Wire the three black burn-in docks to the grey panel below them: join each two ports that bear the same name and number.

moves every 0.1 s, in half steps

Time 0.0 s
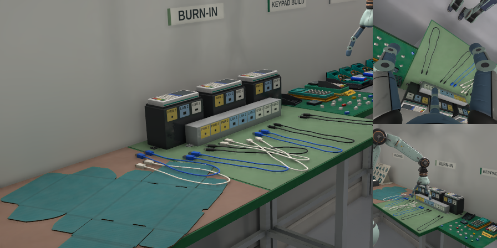C516 R661566690500600500429500430142t500418647i571541647m429541647e689463619

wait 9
R498500499t500501500i499500500m501500500
R487496494t500512500i490494500m510494500
R473492487500502500500
R459490483499508502500t500510499i491495499m509495499
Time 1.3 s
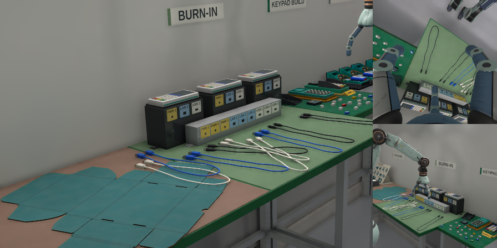C516 R658565689500600500429500430128t500428647i562536647m438536647e688463618

R450488479498516504500t500507499i491495499m509495499
R454488480495526506500t500506500i490495500m510495500
R459490483494532508500t500505500i490494500m510494500
R461492484496534509500t500506500i489494500m511494500
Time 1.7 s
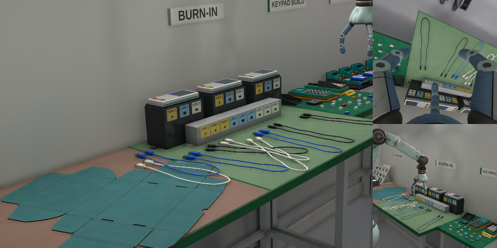C516 R648563684496600498417495444106t500436647i551530647m449530647e687463617

R461490484498536510500t500507500i490494500m510494500
R462490482498534510500t500508500i490494500m510494500
R462490482496534509500t500509500i490494495m510494495
R461490484498534508500t500509500i490494492m510494492
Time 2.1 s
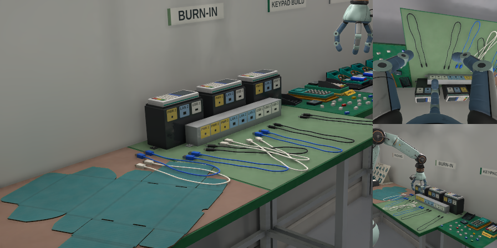C516 R639561681488599498406488468080t500446647i539522646m461522646e687462615

R461490484500534509500t500509500i488493487m512493487
R462490482499534511500t500511495i490494490m510494490
R462490482499534511500t500512492i491494494m509494494
R460490481500534509500t500512489i491495498m509495498
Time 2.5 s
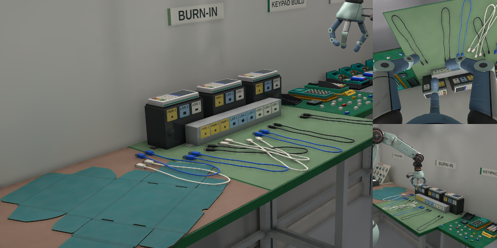C516 R631559677481598502402482493050t500460642i525514633m475514633e688461612

R462490482500534509500t500513491i489494500m511494500
R460490481502536510500i491495500m509495500
R460490481502536510500t500507497i495497500m505497500
R460490481502534510500t500505499i497498500m503498500
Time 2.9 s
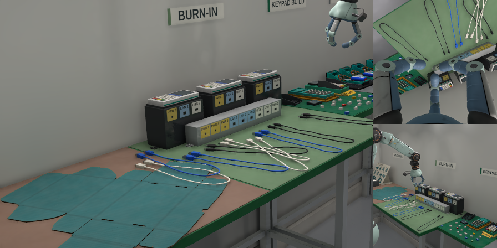C516 R622557673476597508405475518025t500473633i515509633m485509633e688460609

R460490481504534511500t500505500
R460490481505534509500t500504500
R460490481505534509500t500507500
R458490480505536509500
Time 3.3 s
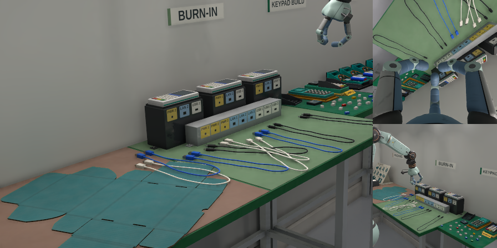C516 R613554670473595518414468541019t500479633i514508633m486508633e689460606

R460490481506536507500t500501499i499500499m501500499
R460490481506534507500t500502498i496498497m504498497
R460492481506534507500t500502500i501500500m499500500
R467494485506528507500i501501501m499501501
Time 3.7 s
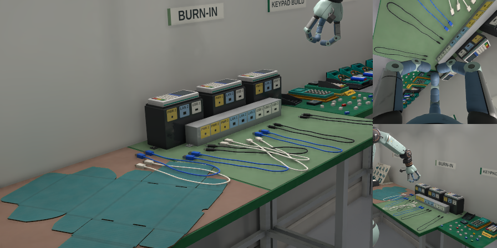C516 R605552666475592529429462560014t500483632i512507631m488507631e687460606

R475494488505522504500
R487496494
R496498498502504501500
hold
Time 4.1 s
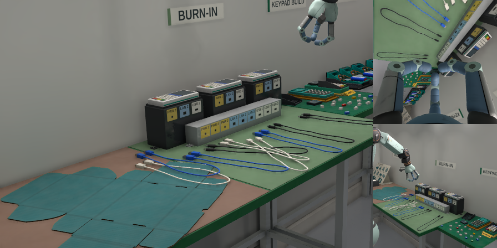C516 R601551664476591533436460566016t500484632i513508633m487508633e686460606

hold
R502502501
R502508501e500508500
R500520500498500499500e500520500
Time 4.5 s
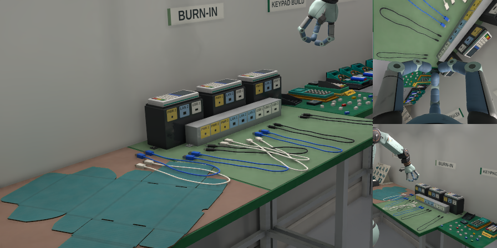C516 R602552665476591534437459566016t500484632i513508633m487508633e686461606

R501532498e502536501
R501542498e503546499
R501548498e503548499
R500550500e500548500
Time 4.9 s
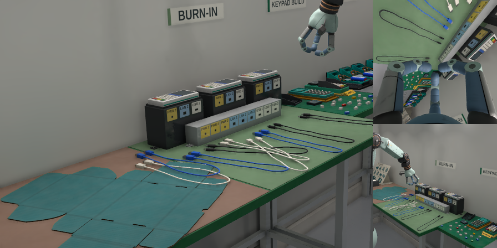C516 R602562664477592533436460566016t500484632i513508633m487508633e686470606

R499544502e502544501
R499542502e502542501
R499540502e500540500
R500536500e502538501
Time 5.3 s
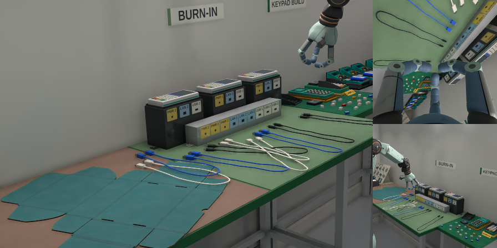C516 R602571664476591533436460566016t500484632i513508633m487508633e686479606

R500540500e502540501
R498540499e500540500
R497542501e499540502
R499540502e499538502
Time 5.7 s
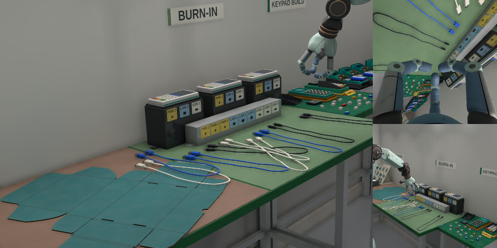C516 R602580664476591533436460566016t500484632i513508633m487508633e686488606

R500538500e502538501
R500542500e501540503
R500542500e501540503
R500540500e502540501
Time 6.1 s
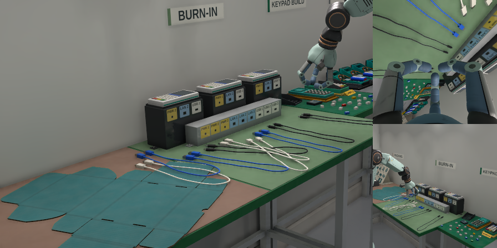C516 R602588665477591533436460566016t500484632i513508633m487508633e686496607

R500536500e504540500
R500526500e507540499
R500514500e507526499
hold
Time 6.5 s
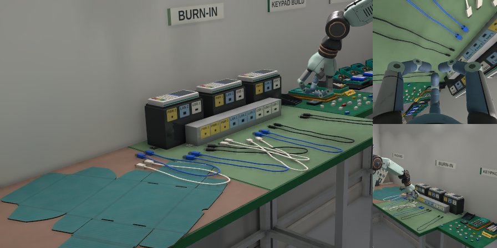C516 R602594664476591533436460566016t500484632i513508633m487508633e687504607

hold
hold
hold
hold
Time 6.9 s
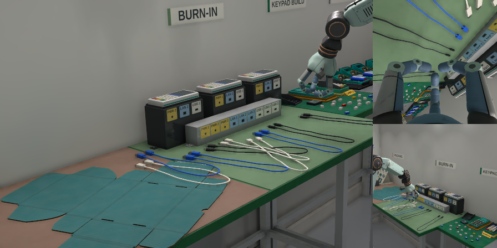C516 R602594664476591533436460566016t500484632i513508633m487508633e687504607

B503500500
B513500500
R499502502 B529499500
R496504505500500500500 B543499501
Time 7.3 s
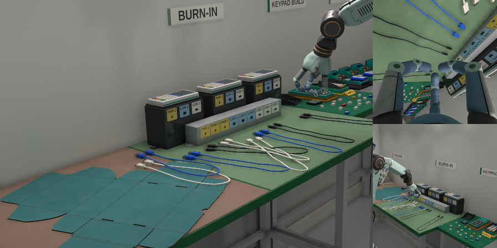C516 R597594670476591533437460566016t500484632i513508633m487508633e683504611

B550499501
B549498501
B539498501
B524499500
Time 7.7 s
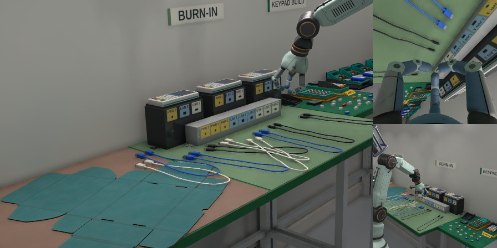C516 R583595685476591533436460566016t500484632i513508633m487508633e669504626

hold
hold
hold
hold
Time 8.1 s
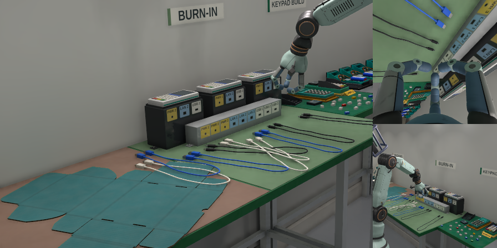C516 R583594684476591533436459566016t500484632i513508633m487508633e668504627

hold
hold
hold
R492506494
R482514487
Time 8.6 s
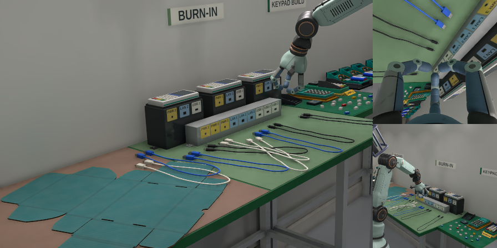C516 R582595684476591533436460566016t500484632i513508633m487508633e668504627

R465528477
R452540466
R442550459500498500500
R437556455
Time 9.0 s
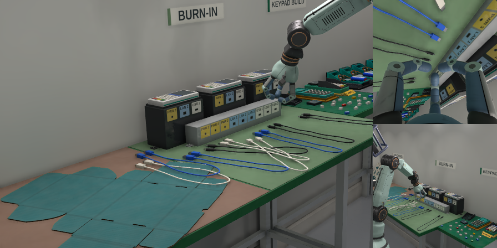C516 R572603678476591533436460565016t500484632i513508633m487508633e659507630

R444560460
R454560467
R469556476
R484548488
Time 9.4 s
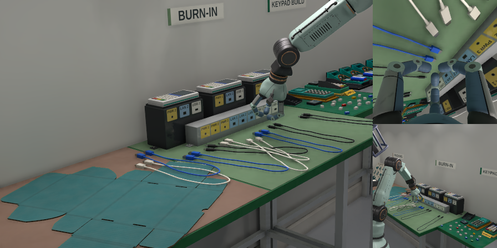C516 R562615671477591533436460565016t500484632i513508633m487508633e648512631

R495536496499498502500
R501524498
hold
R500502500
